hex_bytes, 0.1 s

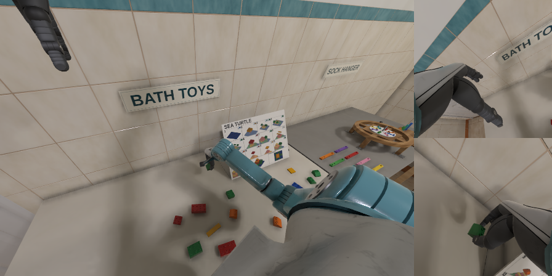R 15 555 481, 0 100 0, -30 0 95, 15, tips 15 26 124, 15 67 125, 7 44 63. L -246 36 266, 0 100 0, 63 0 -77, 96, tips 15 12 123, 21 -106 124, 4 -106 125. Base. Camera 634, 0 62 79, 100 0 0

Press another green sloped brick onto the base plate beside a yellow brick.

8237A37C17FA7F867DFFF800800800800800800800800800800800800800800800000800800800800800800800800800800800800
